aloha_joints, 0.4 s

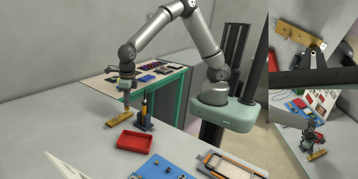R joints 55 30 35 103 -21 54 -133, 484 -238 874, 0 0 -100, -85 -52 0, 11. Torso joints 418. Camera 992 252 1255, -69 -60 -41, -67 75 2
[0.964, 0.520, 0.614, 1.799, -0.361, 0.937, -2.314, 0.10, 0.418]

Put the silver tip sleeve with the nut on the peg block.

[0.958, 0.531, 0.607, 1.806, -0.371, 0.920, -2.306, 0.08, 0.417]
